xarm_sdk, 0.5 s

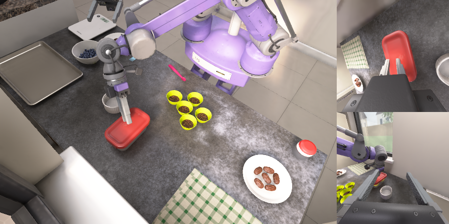R 407 -291 1053, 81 58 -12, 57 -82 -6, 80. L 569 -16 863, 22 46 -86, -13 -86 -49, 18. Camera 809 326 1480, -48 -34 -81, -65 76 7
right.set_servo_cartesian([406.8, -290.6, 1053.3, -152.3, -82.2, 7.7])
right.set_gripper_position(850)
left.set_servo_cartesian([568.6, -15.6, 863.0, -150.4, -7.3, -12.7])
left.set_gripper_position(189)

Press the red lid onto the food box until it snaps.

right.set_servo_cartesian([406.6, -290.5, 1053.3, -152.4, -82.2, 7.8])
left.set_servo_cartesian([541.3, -31.9, 940.2, -150.5, -7.4, -12.7])
left.set_gripper_position(843)
